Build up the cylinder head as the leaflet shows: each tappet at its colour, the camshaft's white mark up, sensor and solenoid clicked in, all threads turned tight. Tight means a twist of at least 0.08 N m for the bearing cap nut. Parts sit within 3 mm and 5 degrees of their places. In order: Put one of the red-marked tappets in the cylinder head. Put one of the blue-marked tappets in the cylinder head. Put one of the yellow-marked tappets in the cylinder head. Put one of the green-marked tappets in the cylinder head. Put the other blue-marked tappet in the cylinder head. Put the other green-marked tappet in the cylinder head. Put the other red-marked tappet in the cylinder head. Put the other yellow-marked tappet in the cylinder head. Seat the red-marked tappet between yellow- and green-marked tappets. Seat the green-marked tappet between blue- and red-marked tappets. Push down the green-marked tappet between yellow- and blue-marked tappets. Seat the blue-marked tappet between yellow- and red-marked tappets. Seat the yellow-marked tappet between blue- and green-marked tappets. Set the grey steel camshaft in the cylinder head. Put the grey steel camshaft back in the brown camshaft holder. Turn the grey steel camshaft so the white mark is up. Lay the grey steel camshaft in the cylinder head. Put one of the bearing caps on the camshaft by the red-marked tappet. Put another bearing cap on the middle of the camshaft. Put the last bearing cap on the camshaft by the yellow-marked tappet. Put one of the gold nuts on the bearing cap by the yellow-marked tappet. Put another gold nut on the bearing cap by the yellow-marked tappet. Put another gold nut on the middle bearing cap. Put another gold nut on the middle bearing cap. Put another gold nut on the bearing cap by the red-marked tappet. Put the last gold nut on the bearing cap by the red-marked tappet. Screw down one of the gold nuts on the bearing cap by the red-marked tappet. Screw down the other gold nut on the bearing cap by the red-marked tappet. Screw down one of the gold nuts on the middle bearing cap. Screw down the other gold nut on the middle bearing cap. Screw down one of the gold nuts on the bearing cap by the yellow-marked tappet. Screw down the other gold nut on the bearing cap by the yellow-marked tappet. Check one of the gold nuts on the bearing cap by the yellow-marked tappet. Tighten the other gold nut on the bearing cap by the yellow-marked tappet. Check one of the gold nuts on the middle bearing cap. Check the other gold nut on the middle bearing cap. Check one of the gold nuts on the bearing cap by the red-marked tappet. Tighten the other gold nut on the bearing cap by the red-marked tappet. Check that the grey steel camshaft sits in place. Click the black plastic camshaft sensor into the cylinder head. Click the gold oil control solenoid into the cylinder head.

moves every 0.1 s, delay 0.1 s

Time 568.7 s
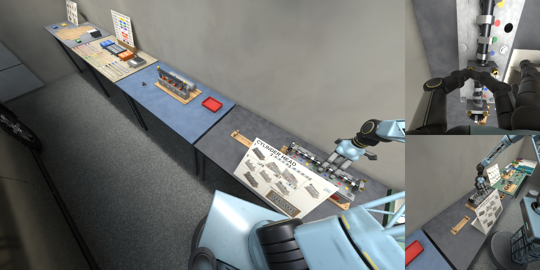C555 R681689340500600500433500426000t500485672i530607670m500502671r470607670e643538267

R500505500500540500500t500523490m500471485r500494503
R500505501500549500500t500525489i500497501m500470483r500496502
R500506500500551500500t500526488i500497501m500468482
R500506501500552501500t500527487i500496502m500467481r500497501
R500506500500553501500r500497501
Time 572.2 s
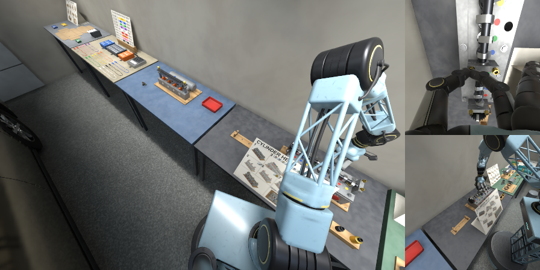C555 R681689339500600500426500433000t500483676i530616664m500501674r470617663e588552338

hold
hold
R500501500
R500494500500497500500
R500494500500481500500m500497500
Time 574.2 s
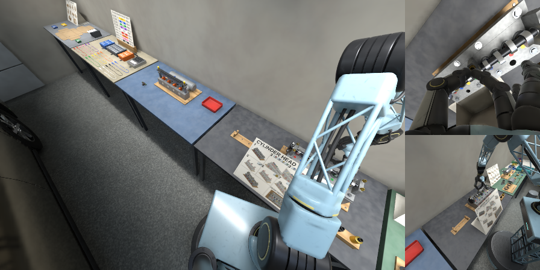C555 R681687339500600500513500401000t500485676i530610668m500506677r470610668e595542327

R500500500500475500500
R500500500501464500500
R501500500501455499500i500500499
R501500499500452499500i500501499
R500499500500451500500i500500499
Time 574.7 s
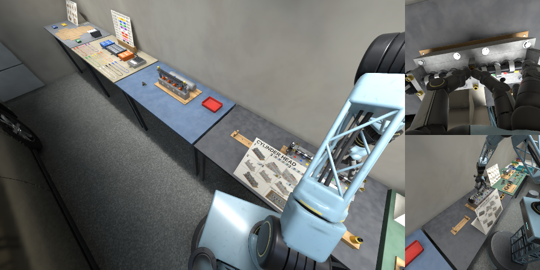C555 R681688340500600500566500425000t500485676i530610668m500506677r470610668e600538320

R500500501500450500500
R501500500500450500500
R500500500500451500500
R500500500500451500500
R500500500500450500500i500500501
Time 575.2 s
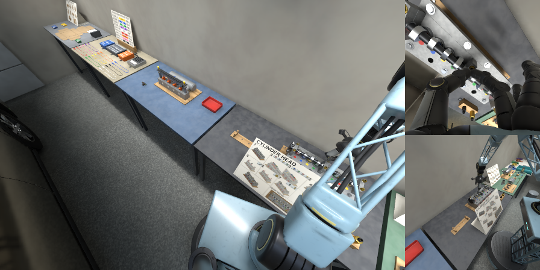C555 R682688340500600500600500509000t500485676i530610667m500506677r470610668e608533309

R499500500500449500500
R499500500500449500500e513497484
R500500500500449500500
R500500501500448500500
R500500500500448500500
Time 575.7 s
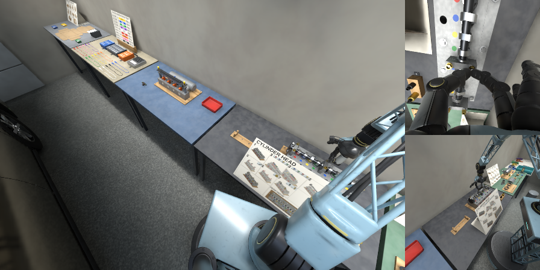C555 R681688340500600500549500587000t500485676i530610668m500506677r470610668e616531300

R499500499500449500500
R499500499500449500500
R499500500500448500500
R500500500500448500500
R500500499500449500500
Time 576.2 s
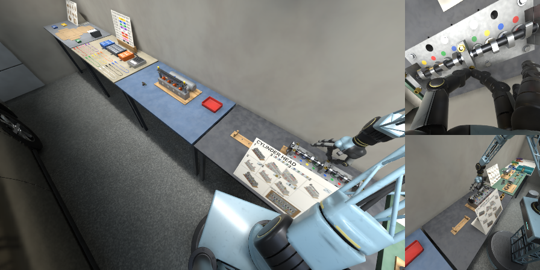C555 R681688340500600500454500589000t500485676i530610668m500506677r470610668e624531289

R500500499500449500500
R500501499500448500500
R500501500500448500500
R500501500500449500500
R500500499500450500500
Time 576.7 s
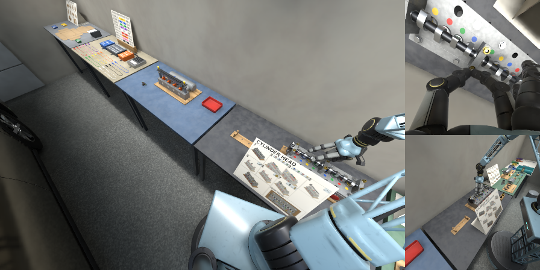C555 R681688340500600500401500510000t500485676i530610668m500506677r470610668e633533278

R500500499500451500500
R500501499500451500500
R500501500500460500500
R500501500500480500500
R499502500e506505494
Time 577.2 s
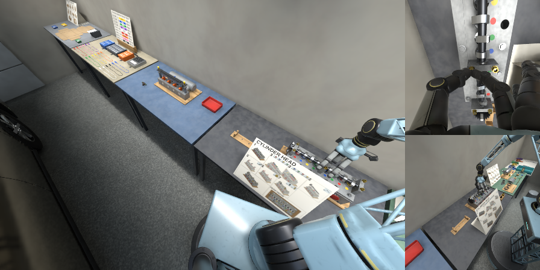C555 R681688340500600500430500429000t500485676i530610668m500506677r470610668e641537268

R499504500e507506494
R500507499e507507496
R501509500e506506500
R501510500t500506498i500501499m500494499r500501499e504505503
R501510500t500517492i500500499m500479490r500501500
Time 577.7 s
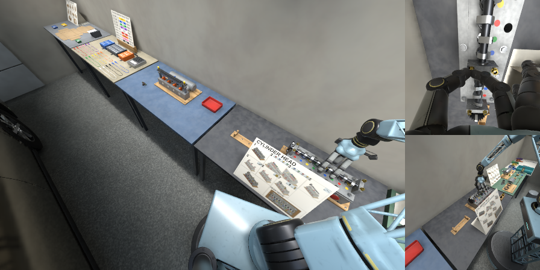C555 R681689340500600500433500426000t500485676i530610668m500505675r470610668e644539266

Rt500527486i500497502m500465479r500497502
Rt500528485i500492505m500463477r500492505
Rt500525487i500492505m500467480r500492505
R501509500500510500500t500526487i500493504m500465480r500492504
R501509501500530500500t500527486i500495503m500464479r500494503
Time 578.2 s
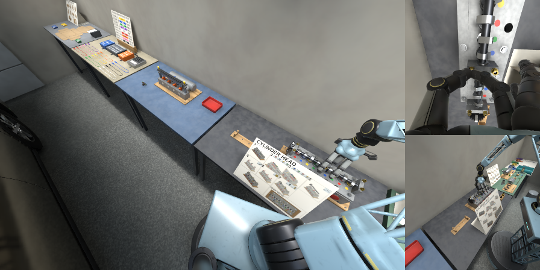C555 R681689340500600500433500426000t500487675i530604672m500503674r470604672e644539266

R501509501500545500500i500495502m500464478r500495503
R501509501500550501500t500528485i500496502m500463477r500496502
R501509501500551501500i500497501r500496502
R501509501500552500500i500497501
R500509501500553500500
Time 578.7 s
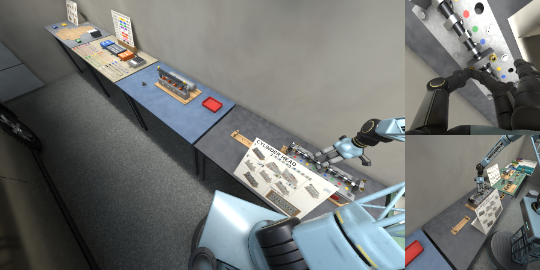C555 R681689340500600501400500492000t500487675i530597675m500503674r470596676e638535274

R500509500500553501500
R500508500500553501500r500499500
R500508500500554500500
R500509500500554500500
R501508500500553501500
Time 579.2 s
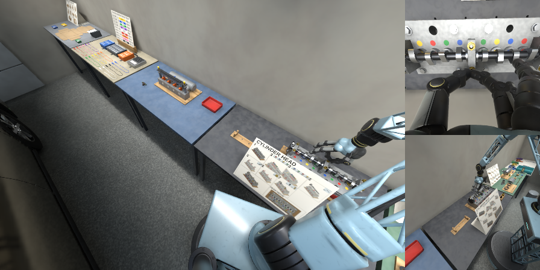C555 R681689340500600501438500578000t500487675i530595676m500503674r470594676e629532285

R501508500500553501500
R500508500500553500500
R500508500500553500500
R500508500500553500500
R500508500500554500500
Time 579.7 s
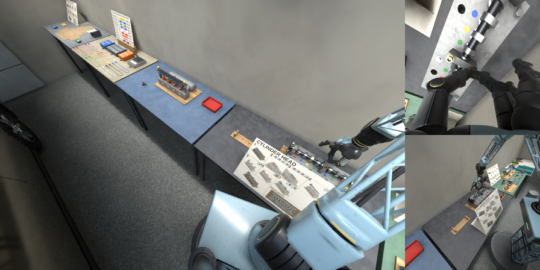C555 R682689340500600501531499595000t500487675i530595676m500503674r470594676e621532296

R500508500500554500500
R500508500500553501500
R500508500500553501500
R500508500499553500500
R499508500499552500500
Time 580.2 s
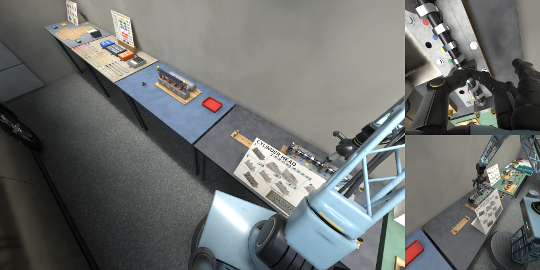C555 R682690340499600501597500526000t500487675i530595676m500503674r470594676e613533306

R499508500500551500500e484511526
R499508500500551500500
R499508500500551500500
R499508500500551500500
R499508500500551500500
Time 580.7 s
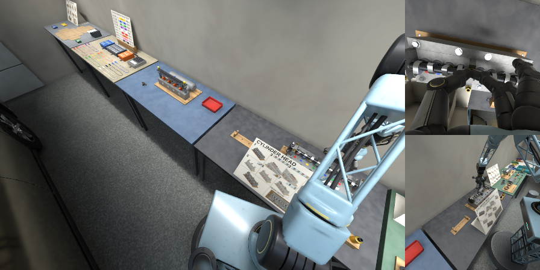C555 R682690340500600501577500436000t500487675i530595676m500503674r470595676e604537318

R499508501499550500500
R499508501499550500500
R499508501500549500500
R499509501500548500500
R499509501500547501500
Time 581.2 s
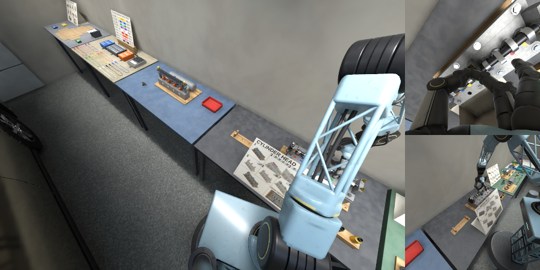C555 R682690339500600500495500400000t500487675i530595676m500503674r470595676e596543328

R499508501500547501500
R499508501500547500500
R499508502499542500500e487521521
R499508502499525501500e493517515
R500508501500509501500
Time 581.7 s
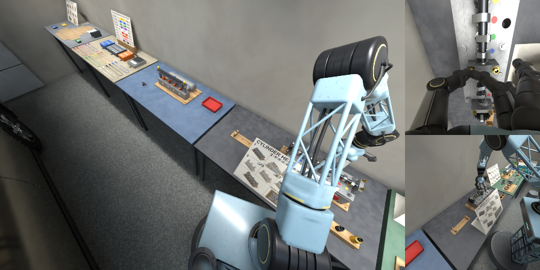C555 R681690340500600500422501438000t500487675i530595676m500502674r470595676e588551338

R500508501500502500500
hold
hold
R500501501
R500494501500497500500
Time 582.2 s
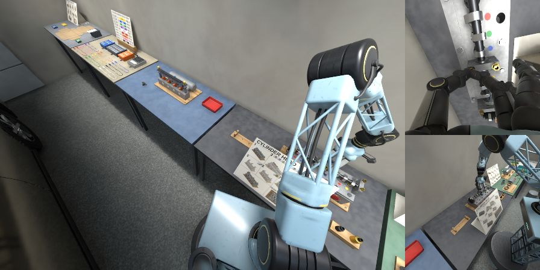C555 R681690340500600500417500444000t500487675i530595676m500502674r470595676e588552339

R500494501500481500500
R500496500500464500500
R501499499500456500500
R501499500500454500500
R500499500500454500500
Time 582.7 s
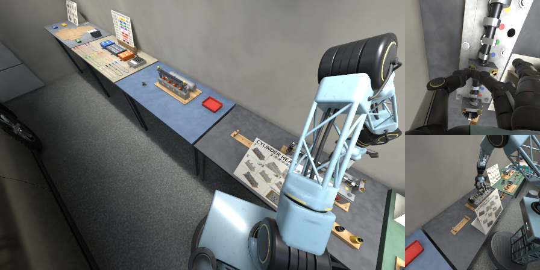C555 R681688339500600500450500413000t500486675i530595676m500503675r470595676e590546333

R501500500500454500500
R501500499500453500500
R500500499500453500500t500526486i500495502m500467479r500495502
R500500500500453500500t500520490i500491503m500475486r500491503
R500500500500452500500t500514493i500491503m500483491r500491503
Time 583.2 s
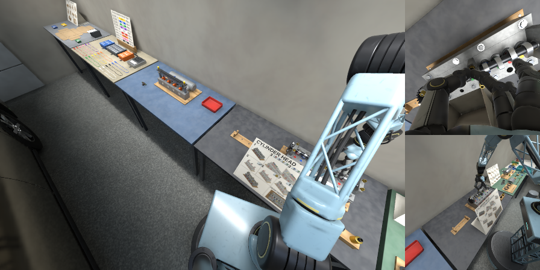C555 R681688339500600500536500407000t500486675i530594676m500503675r470594676e598539323

R501500501501451500500t500508496i500491503m500491496r500491503e514491482
R500500500500451500500t500502498i500492503m500500501r500492503
R500500500500451500500t500500499i500505499m500504502r500505499
R500500500500451500500t500500499i500516494r500516494
R500500500500450500500i500520492r500520491
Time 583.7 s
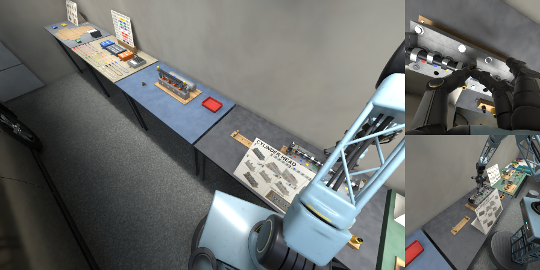C555 R682688340500600500596500473000t500484675i530583680m500505676r470583681e606535313

R500500501500449500500t500506497i500518491m500492496r500518491
R500500501500448500500t500518491m500475485
R500500500500448500500t500527485i500502499m500463474r500503499
R500500499500448500500t500521489i500491504m500470480r500492504
R499500500500449500500t500514493i500492504m500478487
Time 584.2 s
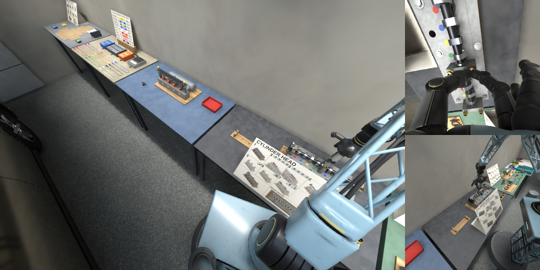C555 R681688340500600500576500565000t500487673i530606670m500504675r470606670e614532302

R499500500500449500500t500508496i500491504m500486493r500491504
R500500500500448500500t500502498i500491504m500495497r500491504
R500501500500448500500t500496501i500491504m500504502r500491504
R500501500500448500500t500496501i500499501m500505502r500498501
R499500499499448500500i500509496r500508496
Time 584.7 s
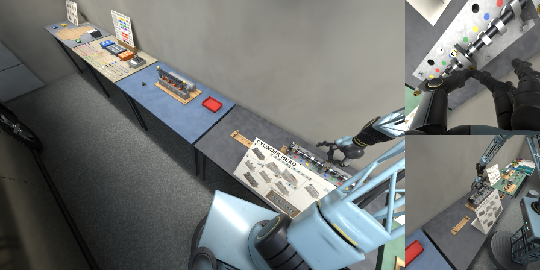C555 R681688340500600500488500599000t500485673i530591677m500506676r470592677e623531291

R499500499499449500500t500505498i500515493m500492496r500515493
R499500499500449500500t500518492m500474485r500513494
R500501499500449501500t500527486i500504498m500462474r500504498
R500501499500450501500t500521489i500491504m500471481r500491504
R500501500500450500500t500514493i500491504m500479487r500491504
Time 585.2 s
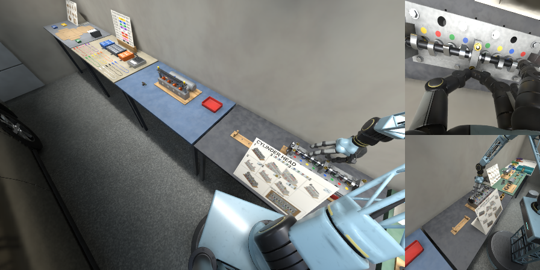C555 R681688340500600500411500545000t500487673i530605671m500504675r470605671e631533281

R500500500500450500500t500508496i500491504m500487493r500491504
R500500499500451500500t500502499i500491504m500495498r500491504
R501500499500451500500t500496501i500491504m500504502r500491504
R500501499500451500500t500496501i500500501m500505502r500500501
R500500500500462500500i500510496r500510496
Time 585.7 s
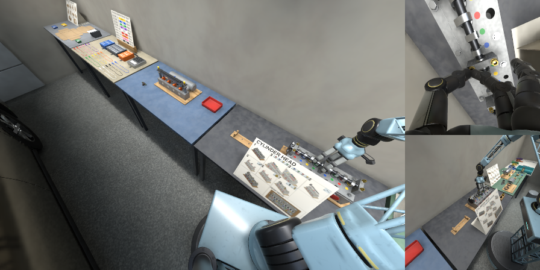C555 R681689340500600500412500453000t500486673i530590678m500506676r470590678e640536270

R500501500500482500500t500504499i500516492m500494498r500516493
R500503500t500516493i500513493m500476487r500513493
R499505501t500526487i500505497m500463475r500505497
R500506500t500523488i500493503m500468478r500496502
R500508500t500516492m500476486r500491504
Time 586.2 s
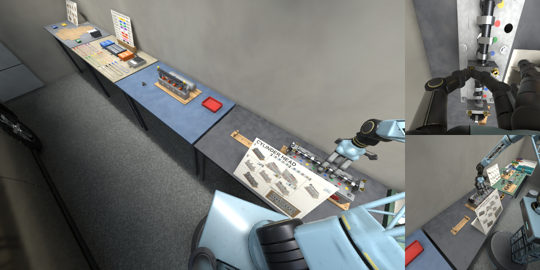C555 R681689340500600500433500426000t500487673i530605671m500504674r470605671e643539266

R500509500t500510495i500491504m500484492r500491504
R500509500500500501500t500504498i500491504m500493497r500491504
Rt500498501i500491504m500502502r500491504
Rt500495501i500495502m500506504r500494502
Rt500496501i500507497r500506498
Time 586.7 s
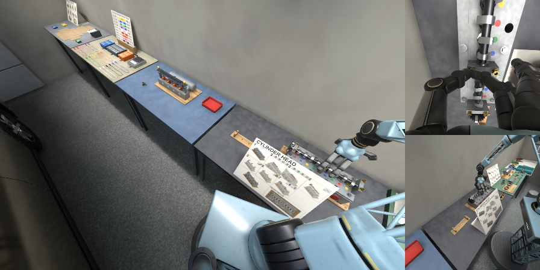C555 R681690340500600500433500426000t500486673i530591677m500504673r470592677e644539266

Ri500514494r500513494
Ri500515493r500515493
Rt500510496i500512494m500491497r500512493
R500508501500502500500t500521489i500505497m500477486r500505497
R501507501500517500500t500526486i500497502m500469480r500497502
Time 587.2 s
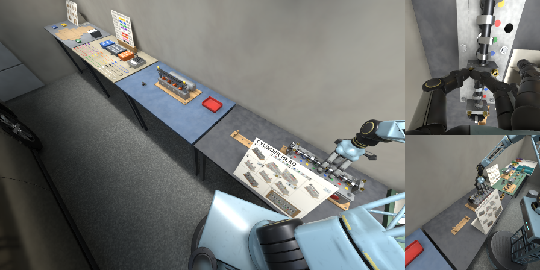C555 R681690340500600500433500426000t500483673i530605671m500503672r470605671e644539266

R500506501500537500500t500525488i500493504m500470482r500493504
R500505501500548500500t500525488i500492504m500469482r500492504
R500505501500551500500t500526488i500494503r500494503
R500506501500552500500t500526488i500495502m500468482r500495502
R500506501500552500500m500467481
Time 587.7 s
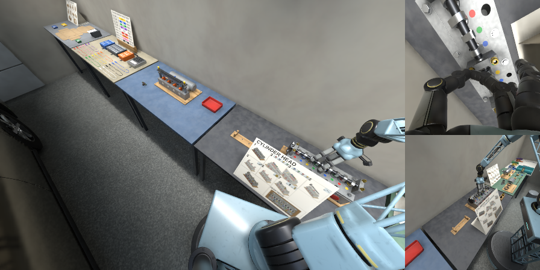C555 R681690340500600500402500480000t500486672i530599674m500502671r470599674e638536274

R500506501500553501500t500527487i500497501r500497501
R501506501500553501500m500466481
R501507501500553500500m500466480e484499526
R501507501500553500500t500528486e483500526
R501507500500553500500
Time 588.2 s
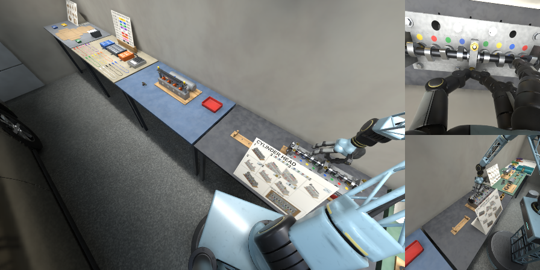C555 R681690340500600500429500570000t500486674i530595676m500502672r470595676e629533285

R501507500500554500500t500529486m500465479
R501507500500554500500
R501507500500553500500
R501508499500553500500
R501508499500553500500t500530485
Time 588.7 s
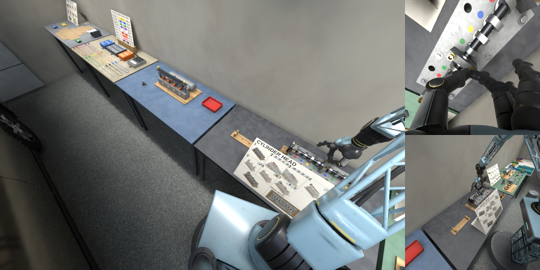C555 R682690340500600500520500598000t500485675i530595676m500501673r470595676e621532296

R500508499500553500500
R500508499500553500500
R500508499500553500500
R500508499500553500500
R500508499500553500500
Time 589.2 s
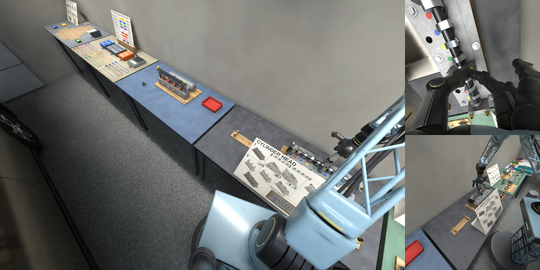C555 R682690340500600500593500537000t500486675i530595676m500502673r470595676e613534307

R499508499500552500500
R499508499500551500500
R499508500500551500500
R499508500500551501500e485514526
R499508500500550501500
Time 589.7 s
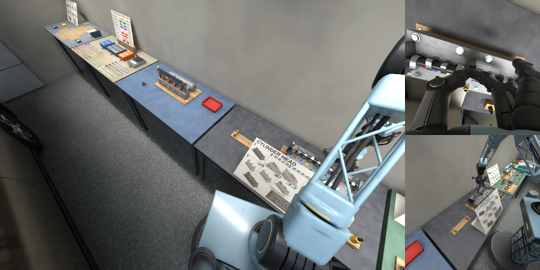C555 R682690340500600501584500445000t500486675i530595676m500502674r470595676e604537317

R499508500499549500500
R498508500499548500500
R498508501499548500500
R498508501500548500500
R498508501500548500500
